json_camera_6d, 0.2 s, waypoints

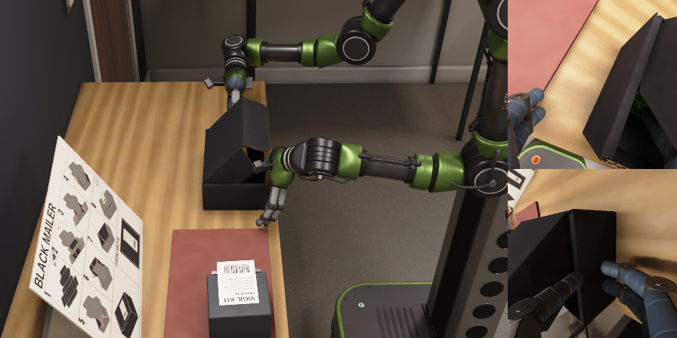R -51 -115 1753, -2 99 -13, -6 13 99, 21, tips 0 -19 146, 12 18 147, -12 18 147. L 2 74 1569, -53 67 52, -37 -73 57, 109, tips 0 63 146, 12 -62 147, -12 -62 147. Base. Camera 1974, 1 -78 -62
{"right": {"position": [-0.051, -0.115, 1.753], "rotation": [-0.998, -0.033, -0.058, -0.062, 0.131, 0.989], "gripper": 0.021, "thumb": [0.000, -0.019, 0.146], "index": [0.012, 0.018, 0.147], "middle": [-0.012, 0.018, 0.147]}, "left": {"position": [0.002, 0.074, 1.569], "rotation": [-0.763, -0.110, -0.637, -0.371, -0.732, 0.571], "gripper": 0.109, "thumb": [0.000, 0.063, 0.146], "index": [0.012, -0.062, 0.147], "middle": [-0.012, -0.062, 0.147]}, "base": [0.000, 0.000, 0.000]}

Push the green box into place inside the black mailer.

{"right": {"position": [-0.052, -0.109, 1.755], "rotation": [-0.998, -0.030, -0.054, -0.057, 0.117, 0.992], "gripper": 0.006, "thumb": [0.000, -0.011, 0.143], "index": [0.012, 0.019, 0.146], "middle": [-0.012, 0.019, 0.146]}, "left": {"position": [0.015, 0.073, 1.568], "rotation": [-0.702, 0.100, -0.705, -0.555, -0.697, 0.454], "gripper": 0.115, "thumb": [0.000, 0.066, 0.146], "index": [0.012, -0.064, 0.147], "middle": [-0.012, -0.064, 0.147]}, "base": [0.000, 0.000, 0.000]}
